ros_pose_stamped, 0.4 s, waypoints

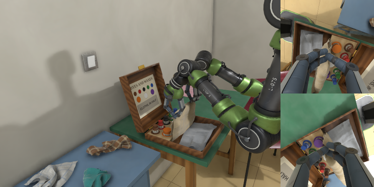R 494 -92 934, 0 0 -100, -93 36 0, 0, tips 0 -5 143, 12 6 145, -12 3 145. L 492 106 933, 0 0 -100, 97 22 0, 0, tips 0 4 142, 12 -7 144, -12 -6 144. Base. Camera 68 822 1357, 62 -71 -34, -77 -63 -10
right_pose: {position: {x: 0.4944, y: -0.0922, z: 0.9343}, orientation: {x: -0.566, y: 0.824, z: 0.002, w: 0.001}}
right_gripper: {position: 0.0000}
right_thumb: {thumb_x: 0.0000, thumb_y: -0.0051, thumb_z: 0.1435}
right_index: {index_x: 0.0115, index_y: 0.0061, index_z: 0.1446}
right_middle: {middle_x: -0.0115, middle_y: 0.0027, middle_z: 0.1453}
left_pose: {position: {x: 0.4920, y: 0.1059, z: 0.9332}, orientation: {x: 0.623, y: 0.782, z: 0.001, w: 0.000}}
left_gripper: {position: 0.0000}
left_thumb: {thumb_x: 0.0000, thumb_y: 0.0038, thumb_z: 0.1416}
left_index: {index_x: 0.0115, index_y: -0.0069, index_z: 0.1443}
left_middle: {middle_x: -0.0115, middle_y: -0.0063, middle_z: 0.1442}
base: {forward: 0.0000, left: 0.0000, turn_left: 0.000}

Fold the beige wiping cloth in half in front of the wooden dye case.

right_pose: {position: {x: 0.5032, y: -0.0925, z: 0.9218}, orientation: {x: -0.566, y: 0.824, z: 0.002, w: 0.002}}
right_gripper: {position: 0.0004}
right_thumb: {thumb_x: 0.0000, thumb_y: 0.0121, thumb_z: 0.1338}
right_index: {index_x: 0.0115, index_y: -0.0054, index_z: 0.1389}
right_middle: {middle_x: -0.0115, middle_y: -0.0111, middle_z: 0.1380}
left_pose: {position: {x: 0.5001, y: 0.1058, z: 0.9201}, orientation: {x: 0.624, y: 0.782, z: 0.001, w: 0.001}}
left_thumb: {thumb_x: 0.0000, thumb_y: -0.0077, thumb_z: 0.1353}
left_index: {index_x: 0.0115, index_y: 0.0040, index_z: 0.1392}
left_middle: {middle_x: -0.0115, middle_y: 0.0040, middle_z: 0.1396}
